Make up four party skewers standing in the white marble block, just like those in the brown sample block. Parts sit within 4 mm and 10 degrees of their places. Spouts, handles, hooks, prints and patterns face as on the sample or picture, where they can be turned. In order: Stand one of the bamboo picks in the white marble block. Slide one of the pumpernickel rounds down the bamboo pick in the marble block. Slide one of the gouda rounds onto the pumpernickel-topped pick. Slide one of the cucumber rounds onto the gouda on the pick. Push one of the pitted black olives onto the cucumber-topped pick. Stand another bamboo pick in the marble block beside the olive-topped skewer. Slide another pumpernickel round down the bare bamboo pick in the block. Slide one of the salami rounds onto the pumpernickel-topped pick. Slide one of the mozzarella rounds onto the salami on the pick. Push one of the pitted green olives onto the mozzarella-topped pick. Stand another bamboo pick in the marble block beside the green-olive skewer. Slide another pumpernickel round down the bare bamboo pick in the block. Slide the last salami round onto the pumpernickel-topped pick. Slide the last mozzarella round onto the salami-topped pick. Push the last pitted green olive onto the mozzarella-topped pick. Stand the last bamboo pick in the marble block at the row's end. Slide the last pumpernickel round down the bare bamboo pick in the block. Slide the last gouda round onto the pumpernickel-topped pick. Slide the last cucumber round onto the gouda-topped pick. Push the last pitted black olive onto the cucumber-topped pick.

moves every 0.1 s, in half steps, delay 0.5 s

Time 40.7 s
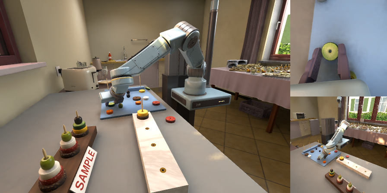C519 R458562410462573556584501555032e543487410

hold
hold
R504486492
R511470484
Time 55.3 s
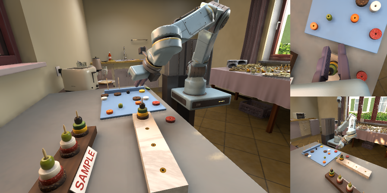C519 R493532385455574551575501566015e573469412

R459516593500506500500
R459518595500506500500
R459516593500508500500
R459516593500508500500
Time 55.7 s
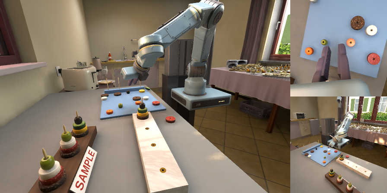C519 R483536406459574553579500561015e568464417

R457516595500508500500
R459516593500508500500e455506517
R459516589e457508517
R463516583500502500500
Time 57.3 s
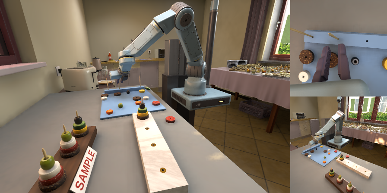C519 R458546463466573559587501550015e543463431

R496502500
hold
hold
R500498500500500500484
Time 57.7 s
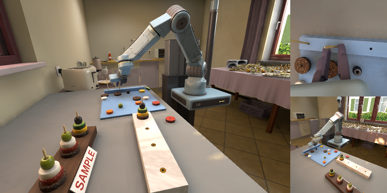C519 R456552468466573559587500549015e538467430

hold
hold
hold
hold
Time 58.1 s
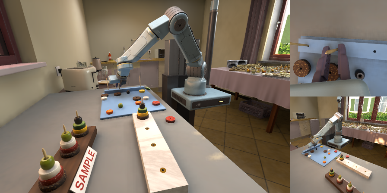C519 R454554468466573559587501549015e537468430

hold
R500486500
R500468498
R504450492
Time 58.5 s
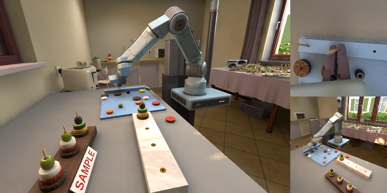C519 R454553468466573559587501549003e537468431

R511444482
R523458459500498500500
R534476433502496500500
R541484413502494500500
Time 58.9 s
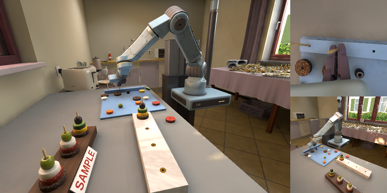C519 R454551468466573559587500549002e537467431

R541484407500490500500
R541482405500490500500
R539480403500490500500e549498476
R537480401500488500500e547500475
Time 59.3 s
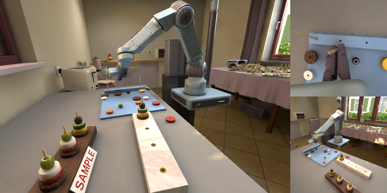C519 R458541461465574558586501550002e544461433

R539480403500488500500e541500479
R537480405500488500500e537502483
R537478405500488498500e533506483
R537478405500488498500
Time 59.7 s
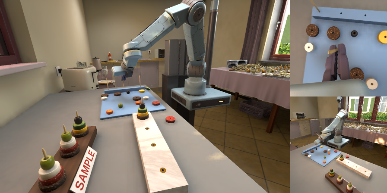C519 R467538441461573556583501556002e555459428

R537478405500488500500
R537480405500488500500
R539480403500488500500
R537478405500488500500
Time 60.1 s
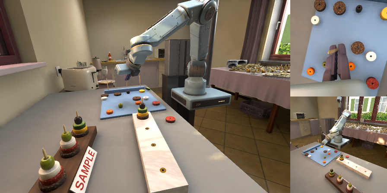C519 R476533419456573552577501564002e564459423

R537478403500488500500
R537480405500488500500
R537480405500488500500
R537482403500488500500
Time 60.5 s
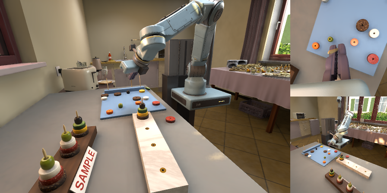C519 R484528398452573548571501571002e570462419

R535486403500488500500
R535500403500488500500
R535516405500488500500
R529540413500490500500
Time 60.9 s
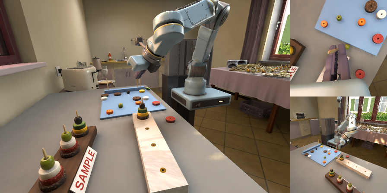C519 R493523377448573543564500577002e574467413

R522562429500490500500
R512582452500492500500
R505588474498496500500
R500570488498498500500
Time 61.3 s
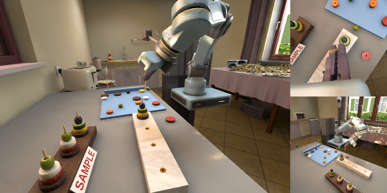C519 R501522355444573538557500582002e574477406

R498544496
R498520500
R498508502
hold
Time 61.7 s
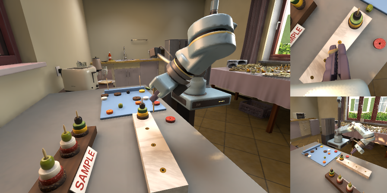C519 R506537342441573535551500586002e572492397

hold
R488502508498500498500
R478504513498500494500
R474508515
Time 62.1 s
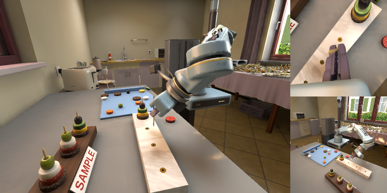C519 R505545341441573534551501586002e572496395

R482512509
R490512506
R496512504
R500512500
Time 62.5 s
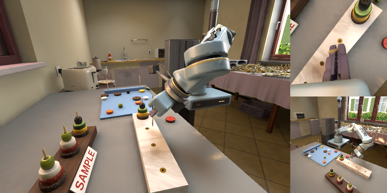C519 R504546342442574533551501586002e571495396

R500512498
R500508500
hold
hold
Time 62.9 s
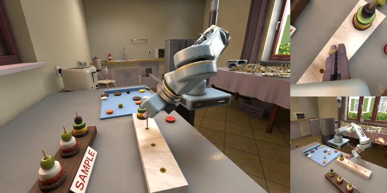C519 R500548344443575533551500586002e569495397

hold
R500512500
R500522500
R500524500e504512494
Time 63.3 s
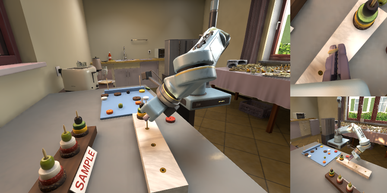C519 R500550344443575533551500586002e569496396

R500518500498500500512e508508496
hold
hold
hold
hold
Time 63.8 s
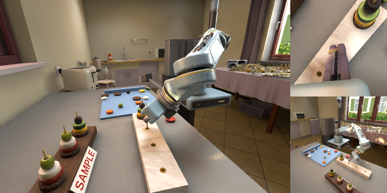C519 R500552344443575533551500586003e569497396

hold
R512490496
R524476491
R541456481
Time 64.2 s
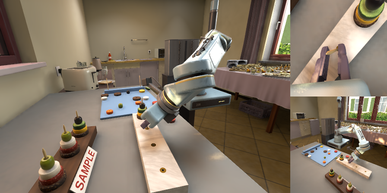C519 R500555344443575533551501586018e570498395

R551442478
R548438490502502500500
R538446511502506500536
R521460545500508500500
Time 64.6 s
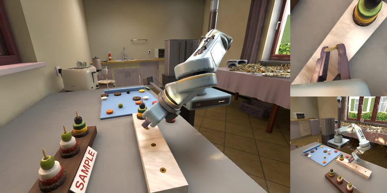C519 R502553343443575533551501586018e570497395

R510472574500508500500
R501482596502508500500
R493490602502510502500
R489496606500510502500
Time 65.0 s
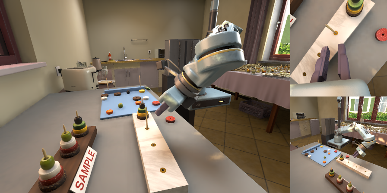C519 R512541340443575534551501586018e575494396

R487498606500510500500
R487500606502510500500e513450540
R485502604502510500500
R483506603500512500500
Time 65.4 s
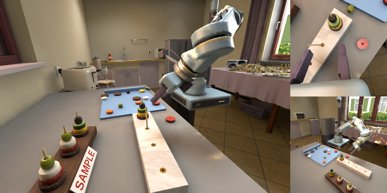C519 R513536358445575538557500582054e582478404

R479508605500512502500
R477514601502510502500
R473522599502510500500
R469530597502510500500
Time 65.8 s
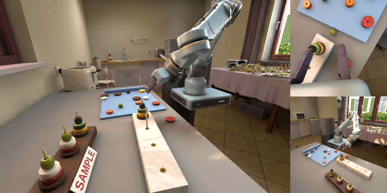C519 R510535381448574542563501578054e586465414

R465538591500510500500
R463546581500508500500
R460552573500506502500e467522481
R468544551e475524477
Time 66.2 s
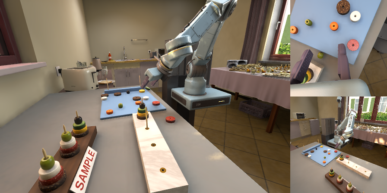C519 R505538404451574546569501572054e585457422

R479532529500502500500
R489516516
hold
R500500500
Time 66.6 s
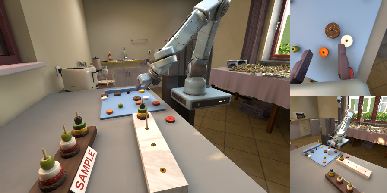C519 R497547423454574550574501567054e578456423

hold
hold
R496514504
R488532510500502500500
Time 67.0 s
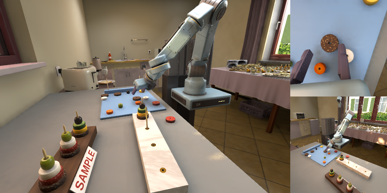C519 R493553429455574550575501566054e574460420

R486538514
R488536514
R490526508
R490514500
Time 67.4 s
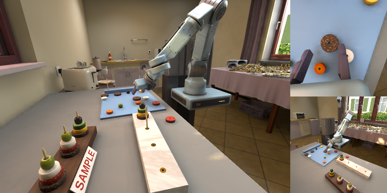C519 R492553429455574550575501566054e574460420

R494504498
R498500500500502500500
hold
hold
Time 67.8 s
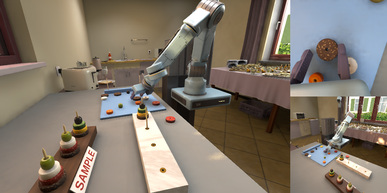C519 R490561432455573551576501565054e570465416

R500500500500500500492
hold
hold
hold
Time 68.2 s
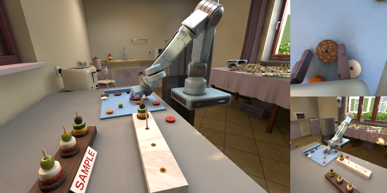C519 R488562432455573551576501565054e568466415

hold
hold
hold
R500500500500500500497
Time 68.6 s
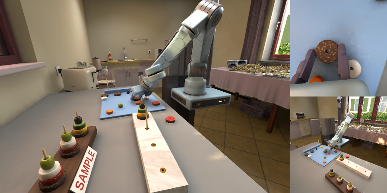C519 R488562432456573551576501565046e568466415

hold
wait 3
R504486494
R511470484500498500500
R521448467500496500500
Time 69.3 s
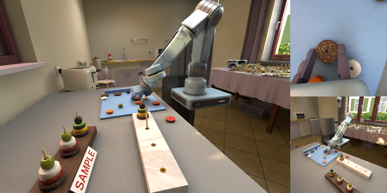C519 R488562432455573551576501565043e568466415

R526434449500492500500
R528430435500488500500
R526438427500482500500
R527448417500478500500
R525456409500478500500
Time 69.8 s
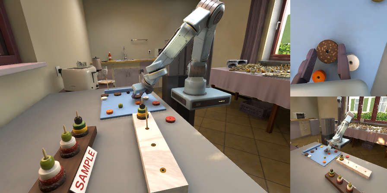C519 R490557429455573551575501566043e570464416

R521466405502478500500
R519472401500478500500
R519478399500478500500e517518479
R517484399500478500500
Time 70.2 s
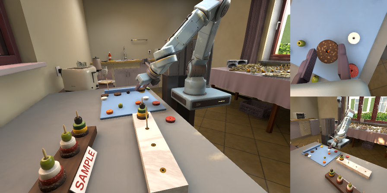C519 R496543414450574545568501574043e578457422

R517486399500478500500
R515488400500478500500
R513490398500478500500
R515492396498478500500
